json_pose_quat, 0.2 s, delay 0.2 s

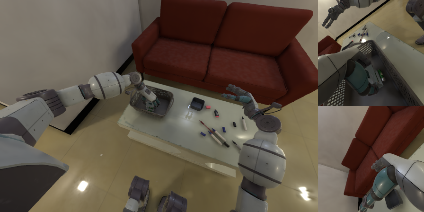R 783 -219 278, 35 93 -9, 89 -36 -27, 119, tips 21 -14 152, 30 130 154, 6 130 155. L 660 251 55, -2 0 -100, 1 100 0, 60, tips 22 -17 153, 30 -98 155, 6 -98 154. Camera 243 24 767, 51 19 -84, 35 -94 0
{"right": {"position": [0.783, -0.219, 0.278], "rotation": [0.457, -0.659, -0.332, -0.498], "gripper": 0.119, "thumb": [0.021, -0.014, 0.152], "index": [0.030, 0.130, 0.154], "middle": [0.006, 0.130, 0.155]}, "left": {"position": [0.660, 0.251, 0.055], "rotation": [0.009, -0.005, -1.000, 0.001], "gripper": 0.060, "thumb": [0.022, -0.017, 0.153], "index": [0.030, -0.098, 0.155], "middle": [0.006, -0.098, 0.154]}}

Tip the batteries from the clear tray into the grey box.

{"right": {"position": [0.782, -0.219, 0.278]}, "left": {"position": [0.620, 0.250, 0.052], "rotation": [-0.040, -0.004, -0.999, 0.004], "gripper": 0.045, "thumb": [0.024, -0.041, 0.150], "index": [0.030, -0.082, 0.152], "middle": [0.005, -0.090, 0.153]}}
